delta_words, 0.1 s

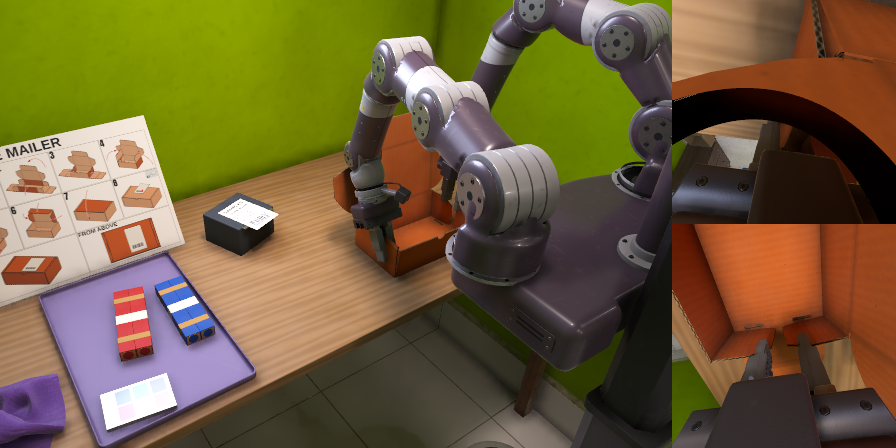R 290 707 1149, -3 100 5, -57 -6 82, 33. L 124 751 993, 26 90 -36, 83 -2 56, 13. Base. Camera 790, 1 56 83, 100 -2 0

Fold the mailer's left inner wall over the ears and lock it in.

R right 1 down 1 near 2 tipaway 0 open 1 L up 2 tipaway 1 close 3 B500500500
